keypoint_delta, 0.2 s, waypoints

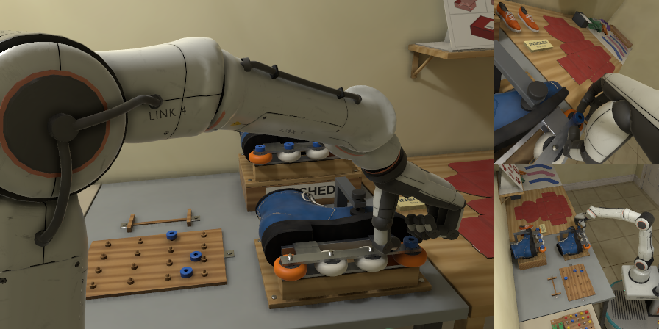R 259 423 616, 2 100 0, 91 -2 40, 15, tips 25 43 155, 24 97 158, 9 62 105, -14 57 94, -30 56 85. Base. Camera 516, -2 38 93, 100 5 0

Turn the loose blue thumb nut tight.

R520501491501499501493500497t500500500i500494498m500500500r500501500l500500500 B500500500
